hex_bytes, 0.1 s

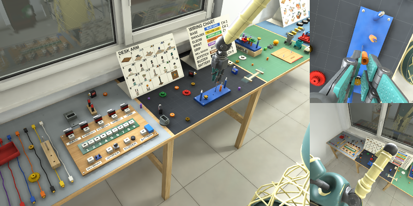R 369 892 1230, 0 100 1, 60 1 -80, 12. Base. Camera 1017, 0 66 75, 100 0 0

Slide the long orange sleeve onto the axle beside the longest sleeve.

7FB805820800800800E96800800800
